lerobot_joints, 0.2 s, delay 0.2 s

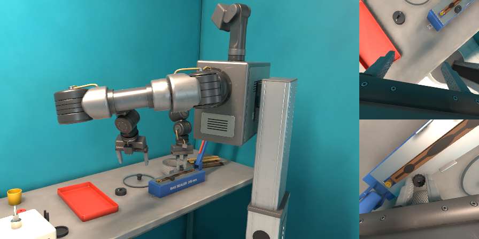R joints 83 37 -126 117 -55 -22 -153, 384 -271 88, 0 0 -100, 67 74 0, 26. L joints 80 39 -94 131 -62 -21 -77, 412 123 230, 14 -41 -90, -95 -32 0, 97. Torso joints 835. Base. Camera -288 1141 656, 43 -88 -20, -89 -45 4
{"right_j1.pos": 82.8, "right_j2.pos": 37.1, "right_j3.pos": -125.7, "right_j4.pos": 116.7, "right_j5.pos": -55.3, "right_j6.pos": -21.9, "right_j7.pos": -153.3, "right_grip.pos": 24, "left_j1.pos": 80.0, "left_j2.pos": 38.9, "left_j3.pos": -94.1, "left_j4.pos": 130.9, "left_j5.pos": -61.6, "left_j6.pos": -20.6, "left_j7.pos": -76.6, "left_grip.pos": 88, "t1.pos": 834.6, "forward.pos": 0.0, "left.pos": 0.0, "turn_left.pos": 0.0}

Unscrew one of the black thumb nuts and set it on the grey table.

{"right_j1.pos": 82.4, "right_j2.pos": 37.6, "right_j3.pos": -124.4, "right_j4.pos": 116.8, "right_j5.pos": -56.3, "right_j6.pos": -21.9, "right_j7.pos": -142.7, "right_grip.pos": 35, "left_j1.pos": 80.0, "left_j2.pos": 38.9, "left_j3.pos": -94.0, "left_j4.pos": 130.9, "left_j5.pos": -61.6, "left_j6.pos": -20.6, "left_j7.pos": -76.6, "left_grip.pos": 88, "t1.pos": 834.6, "forward.pos": 0.1, "left.pos": 0.0, "turn_left.pos": 0.0}
